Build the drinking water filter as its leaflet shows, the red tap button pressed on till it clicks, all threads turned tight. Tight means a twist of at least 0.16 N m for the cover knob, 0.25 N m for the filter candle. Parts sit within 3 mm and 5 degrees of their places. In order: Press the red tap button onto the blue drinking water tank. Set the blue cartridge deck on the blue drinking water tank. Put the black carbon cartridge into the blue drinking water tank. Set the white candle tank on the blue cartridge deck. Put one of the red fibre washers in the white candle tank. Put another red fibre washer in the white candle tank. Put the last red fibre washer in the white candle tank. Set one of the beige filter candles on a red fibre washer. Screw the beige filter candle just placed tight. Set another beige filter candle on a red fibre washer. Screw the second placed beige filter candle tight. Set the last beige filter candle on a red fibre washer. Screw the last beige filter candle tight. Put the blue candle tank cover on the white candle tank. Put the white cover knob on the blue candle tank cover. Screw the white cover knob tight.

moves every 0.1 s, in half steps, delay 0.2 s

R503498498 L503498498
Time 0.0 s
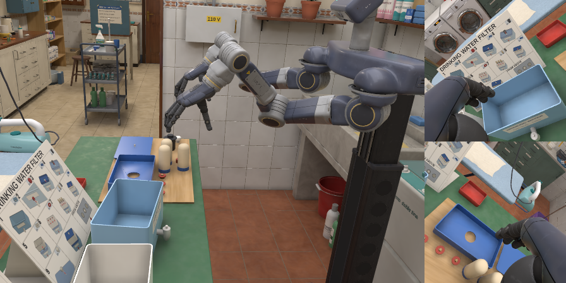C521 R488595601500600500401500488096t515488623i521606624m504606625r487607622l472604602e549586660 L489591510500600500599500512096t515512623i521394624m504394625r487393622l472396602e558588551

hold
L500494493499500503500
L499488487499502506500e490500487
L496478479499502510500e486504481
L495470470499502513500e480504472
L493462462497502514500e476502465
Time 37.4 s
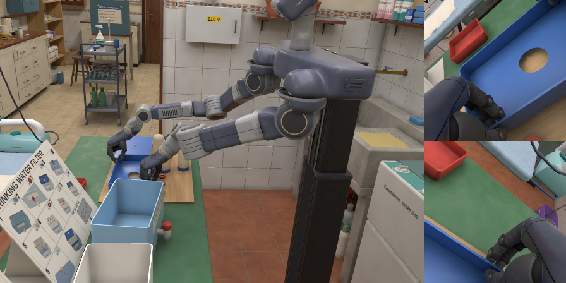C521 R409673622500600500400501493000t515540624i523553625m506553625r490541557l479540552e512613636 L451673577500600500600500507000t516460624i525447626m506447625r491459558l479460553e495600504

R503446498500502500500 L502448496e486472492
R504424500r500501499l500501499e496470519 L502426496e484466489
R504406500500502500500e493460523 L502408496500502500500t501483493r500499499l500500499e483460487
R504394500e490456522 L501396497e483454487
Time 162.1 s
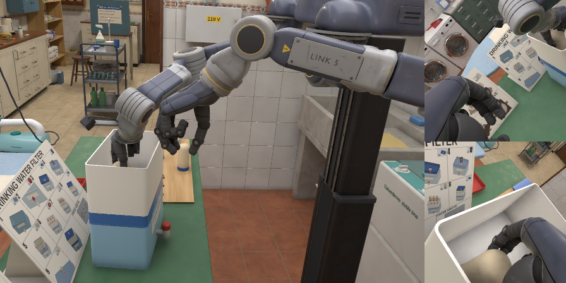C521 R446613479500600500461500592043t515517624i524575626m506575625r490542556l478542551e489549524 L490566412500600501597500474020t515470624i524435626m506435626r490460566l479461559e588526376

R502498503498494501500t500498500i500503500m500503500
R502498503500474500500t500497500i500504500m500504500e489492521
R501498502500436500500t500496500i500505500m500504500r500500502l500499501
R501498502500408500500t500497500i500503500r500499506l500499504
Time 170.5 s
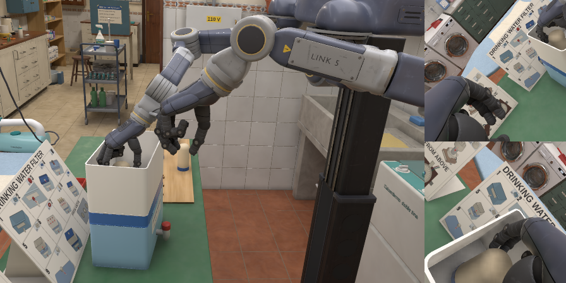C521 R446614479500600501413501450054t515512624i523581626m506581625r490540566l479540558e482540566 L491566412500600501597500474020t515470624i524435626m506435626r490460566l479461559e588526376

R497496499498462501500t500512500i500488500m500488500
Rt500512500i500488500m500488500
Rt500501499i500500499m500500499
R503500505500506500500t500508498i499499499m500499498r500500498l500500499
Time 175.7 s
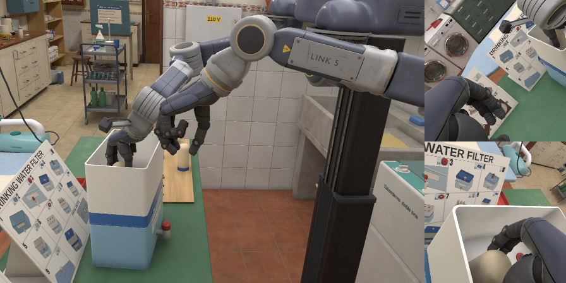C521 R446614479499600500439500579042t514518624i524575626m506575625r490541557l478541552e485547534 L491566412500600501597500474020t515470624i524435626m506435626r490460566l479461559e588526376

hold
Rr500501499
hold
R502498503t501510499i499496499m500495499
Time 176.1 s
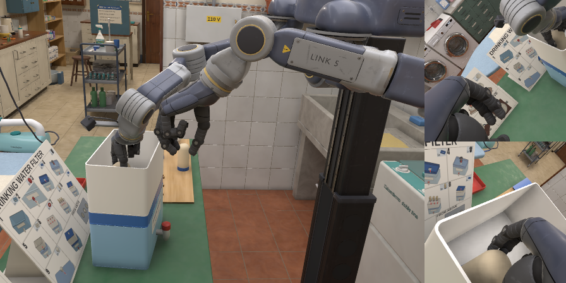C521 R446614479499600500461500592042t515518625i524575626m506575626r490542557l478542551e488547524 L490566412500600501597500474020t515470624i524435626m506435626r490460566l479461559e588526376

R501498502500498500500t499500500i500501500m500500501r500499500
R501498502500496500500t500499500i500502500m500502500
R502498503500492500500t500498500i500503500m500503500
R502498503500470500500t500497500i500503500m500504499
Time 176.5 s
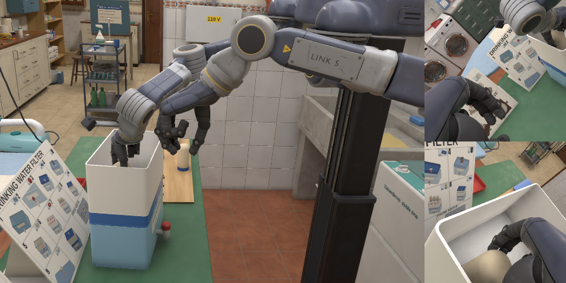C521 R446614479499600500460500592044t515517625i524576626m506576626r490542556l478542551e488547524 L491566412500600501597500474020t515470624i524435626m506435626r490460566l479461559e588526376

R501498502500434500500t500495500i500505500m500504500r500499502l500499501
R502498503500408500500t500497500r500499506l501497503e473486585
R503498505500398500500i500502500m500501500l500499504
R503498505500396500500l500499503e483480598
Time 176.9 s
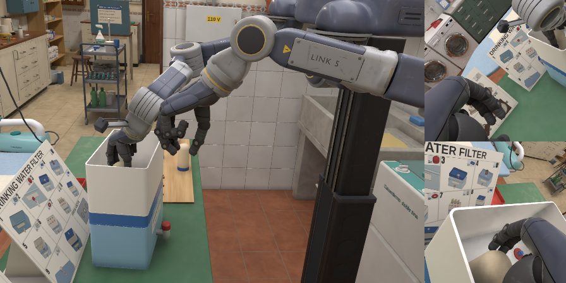C521 R446613479500600500438499578052t515513625i524580626m506580626r490541557l478542551e486547531 L491566412500600501597500474020t515470624i524435626m506435626r490460566l479461559e588527376

R504500502500396500500r500500502
R503500501499396498500r500500502l500500502e498480595
R503498501499396498500t500501500r500500502l501500502e503474588
R501496502498404501500r500500502
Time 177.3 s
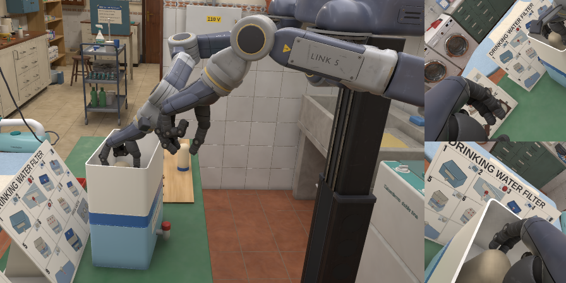C521 R446614479500600501400500500055t515512625i524582626m506581626r490540563l478539555e481543553 L491566412500600501597500474020t515470624i524435626m506435626r490460566l479461559e588526376

R501496502497418499500r500500502l500500502e506472551
R502498503499430498500l500500502e501464525
R498496501498444501500t500506500i500494500m500494500r500500501
R497496499498468501500t500512500i500488500m500488500
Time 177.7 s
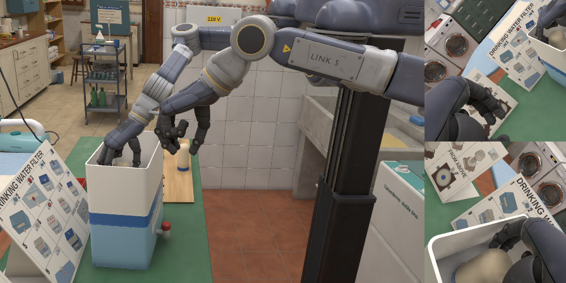C521 R447614479500600501423501436054t515512625i524582626m506581626r490540565l478539558e482537568 L491566412500600501597500474020t515470624i524435626m506435626r490460566l479461559e588526376

R498498501497490499500t500511500i500488500m500488500e499496498
Rt500501499i499500499m500500499
R503500505500510500500t500509498i499500499m500499498r500500498l501500499e501508502
R505500504500538500500t501517496i499496498m500496497r500500497l501500497e499520491
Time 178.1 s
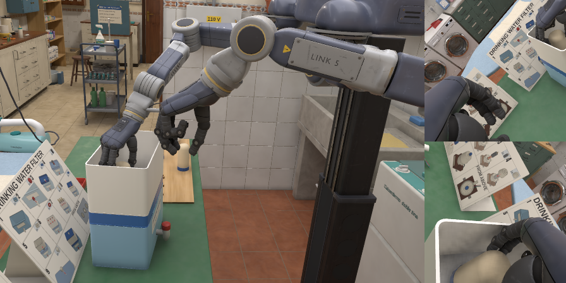C521 R446613479500600500437500422044t515516625i525575626m506575627r490540566l478539559e482534570 L491566412500600501597500474020t515470624i524435626m506435626r490460566l479461559e588526376

R502498503500562500500i499493499m500493498r500500497
R501498502500576500500t502516497i499490499m499489498r500500497l500500498
R500498500500590500500i498489499r500500497l500500498e492524439
R501498502498602501500r500500497l500501498e492520415
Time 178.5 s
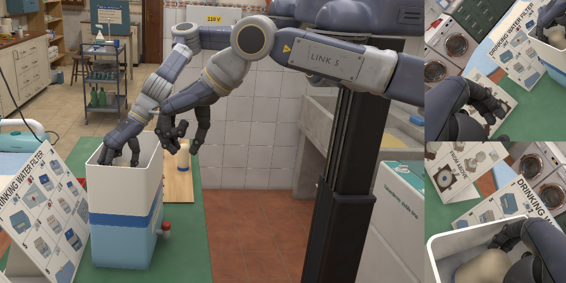C521 R446614479500600500415500447043t515519624i524577625m507577625r490540563l479539556e482537569 L491566412500600501597500474020t515470624i524435626m506435626r490460566l479461559e588527376

R501498502498608501500t501517497i499491499m500491498r500500497l501501498
R501498502500608500500e504524394
R504498502502608499500r500501497l500501498
R504498502502608499500e521518395
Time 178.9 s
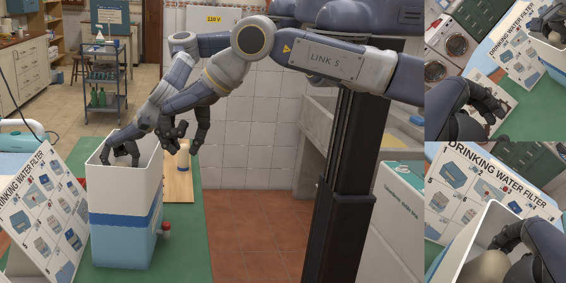C521 R446614479500600499402500521042t515518624i524575626m506575625r490540559l479540554e481542553 L491566412500600501597500474020t515470624i524435626m506435626r490460566l479461559e588527376

R504498502500604500500
R504498502500592500500t502518497r499501499l500501499
R505498504500556500500
hold
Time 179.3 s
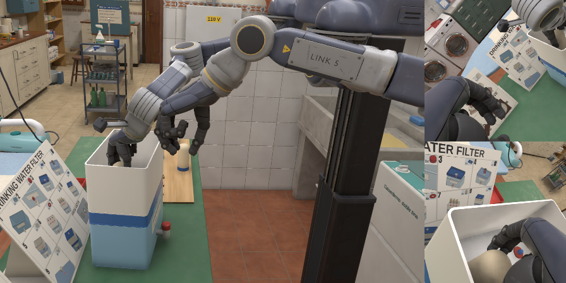C521 R446614479499600500447500585042t514518624i525575626m506576626r490541557l479541552e486547531 L490566412500600501597500474020t515470624i524435626m506435626r490460566l479461559e588526376

Ri498492498r500502499
hold
Rt501513498i499494499m500494498r500501500
Rt500505499i500498500m500498499r500499500
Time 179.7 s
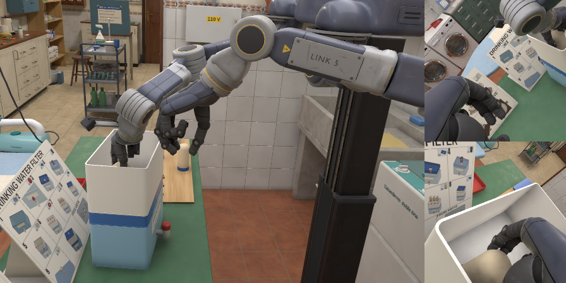C521 R446614479499600500461500592042t515518624i524575626m506575626r490542556l478542551e488548524 L491566412500600501597500474020t515470624i524435626m506435626r490460566l479461559e588526376

R504498502500498500500t500499500i500501500m500501500
R504498502500494500500t500498500i500502500m500502500r500499500
R502498503500486500500t500497500i500503500m500503500
R501498502500452500500t500496500i500504500m500504500e483490541
R501498502500418500500t500496500i500504500r500499504l501498503
